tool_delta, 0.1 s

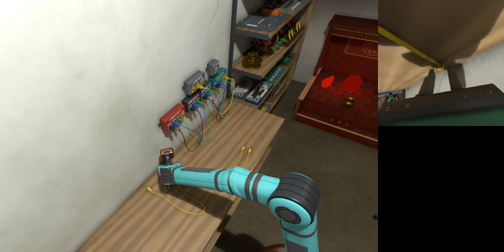R -166 1012 767, -13 68 73, -98 0 -17, 30. Camera 1037, -4 68 73, 100 6 0

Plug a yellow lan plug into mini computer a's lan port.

R507500506
